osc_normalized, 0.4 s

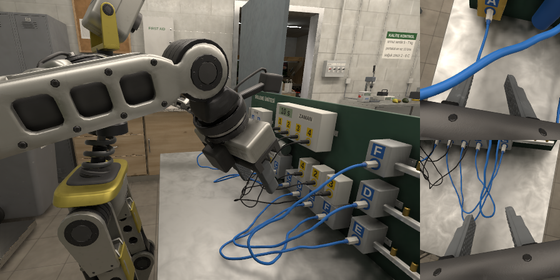R 341 -395 284, 53 26 -81, 43 -90 0, 45. L 470 418 129, 63 -2 -78, -4 -100 0, 45. Base. Camera 197 -696 445, 20 94 -29, 98 -20 1

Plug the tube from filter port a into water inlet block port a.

[0.000, 0.000, 0.000, 0.000, 0.000, 0.000, 0.18, -0.436, -0.128, 0.260, 0.007, 0.052, -0.240, -0.02, 0.000, 0.000, 0.000]
